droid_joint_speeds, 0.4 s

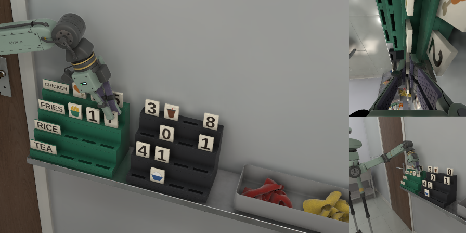R joints -69 103 75 92 -104 -81 11, 796 149 937, 36 -18 -92, 59 81 7, 6. Torso joints 557. Camera 553 -966 1782, 29 75 -60, 95 -32 6

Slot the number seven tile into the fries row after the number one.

[-0.01, -0.03, 0.02, 0.02, 0.03, 0.02, -0.01, 1.00, 0.000]
